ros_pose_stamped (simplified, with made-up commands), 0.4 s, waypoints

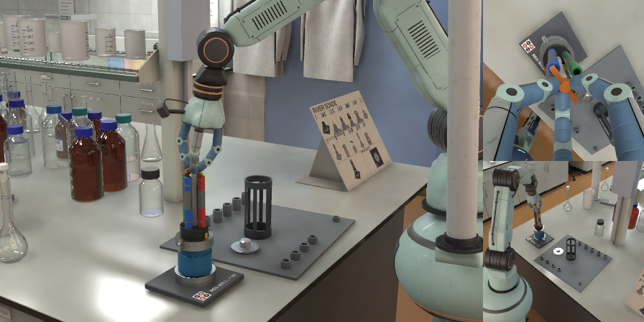R 459 299 1081, 17 5 -98, 46 -89 3, 9, tips 0 -13 146, 14 8 147, -8 3 146. Base. Camera -303 1311 1446, 52 -81 -27, -84 -54 1
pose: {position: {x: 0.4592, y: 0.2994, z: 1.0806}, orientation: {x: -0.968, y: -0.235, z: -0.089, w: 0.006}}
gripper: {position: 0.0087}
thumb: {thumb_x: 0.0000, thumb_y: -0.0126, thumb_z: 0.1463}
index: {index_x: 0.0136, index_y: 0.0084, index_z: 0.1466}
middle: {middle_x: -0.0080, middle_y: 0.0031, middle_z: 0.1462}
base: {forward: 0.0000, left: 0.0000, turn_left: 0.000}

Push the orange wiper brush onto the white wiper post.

pose: {position: {x: 0.4592, y: 0.2993, z: 1.0804}, orientation: {x: -0.968, y: -0.236, z: -0.088, w: 0.006}}
gripper: {position: 0.0213}
thumb: {thumb_x: 0.0000, thumb_y: -0.0201, thumb_z: 0.1467}
index: {index_x: 0.0198, index_y: 0.0115, index_z: 0.1470}
middle: {middle_x: -0.0158, middle_y: 0.0086, middle_z: 0.1464}
base: {forward: 0.0000, left: -0.0002, turn_left: 0.000}
